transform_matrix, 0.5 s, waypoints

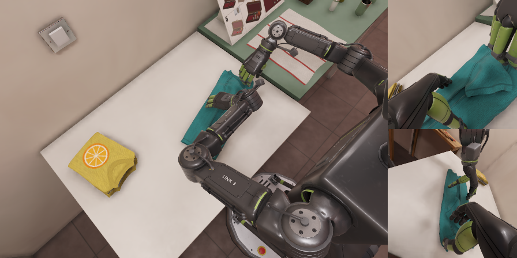R 495 -214 57, 0 0 -100, -1 100 0, 45, tips 15 17 124, 21 77 125, 4 77 125, -12 78 122, -28 80 109. L 488 -27 36, 2 0 -100, -99 -17 -2, 96, tips 15 11 123, 21 -105 124, 4 -105 125, -13 -105 121, -28 -104 103. Base. Camera 168 379 942, 34 -25 -91, -67 -74 -4
right matrix: -1.000 -0.010 -0.005 0.495 -0.010 1.000 0.004 -0.214 0.005 0.004 -1.000 0.057; gripper: 0.045; thumb: 0.015 0.017 0.124; index: 0.021 0.077 0.125; middle: 0.004 0.077 0.125; ring: -0.012 0.078 0.122; little: -0.028 0.080 0.109
left matrix: 0.170 -0.985 0.017 0.488 -0.985 -0.170 -0.003 -0.027 0.006 -0.016 -1.000 0.036; gripper: 0.096; thumb: 0.015 0.011 0.123; index: 0.021 -0.105 0.124; middle: 0.004 -0.105 0.125; ring: -0.013 -0.105 0.121; little: -0.028 -0.104 0.103
base: 0.000 0.000 0.000

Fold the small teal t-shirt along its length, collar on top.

right matrix: -1.000 -0.010 -0.005 0.495 -0.010 1.000 0.003 -0.225 0.005 0.003 -1.000 0.054; middle: 0.004 0.078 0.125; little: -0.027 0.079 0.109
left matrix: 0.093 -0.996 0.014 0.488 -0.996 -0.093 -0.002 -0.027 0.003 -0.014 -1.000 0.049; gripper: 0.093; thumb: 0.015 0.007 0.125; index: 0.021 -0.100 0.126; middle: 0.004 -0.102 0.125; ring: -0.013 -0.101 0.122; little: -0.028 -0.101 0.104
base: 0.000 0.000 -0.001
